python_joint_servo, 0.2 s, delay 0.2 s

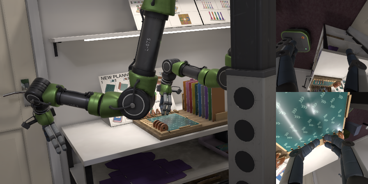R joints -2 6 96 3 -77 -151, 517 -149 873, -20 35 -92, -89 32 32, 11, tips 0 -14 145, 12 14 146, -12 14 146. L joints 38 9 94 34 -79 143, 493 441 893, -2 -21 -98, 100 -7 0, 126, tips 0 75 145, 12 -74 147, -12 -74 147. Torso joints 696. Base. Camera -581 830 1295, 78 -59 -21, -61 -79 -8
right.servo_j([-0.040, 0.097, 1.676, 0.046, -1.336, -2.631])
right.gripper.move(0.011)
right.move_thumb(0.000, -0.014, 0.145)
right.move_index(0.012, 0.014, 0.146)
right.move_middle(-0.012, 0.014, 0.146)
left.servo_j([0.665, 0.155, 1.639, 0.592, -1.374, 2.491])
left.gripper.move(0.126)
left.move_thumb(0.000, 0.075, 0.145)
left.move_index(0.012, -0.074, 0.147)
left.move_middle(-0.012, -0.074, 0.147)
torso.move(0.696)
base.move(0.000, 0.000, 0.000)

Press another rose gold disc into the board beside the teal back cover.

right.servo_j([-0.039, 0.133, 1.639, -0.151, -1.327, -2.303])
right.gripper.move(0.012)
right.move_thumb(0.000, -0.015, 0.145)
left.move_thumb(0.000, 0.076, 0.145)
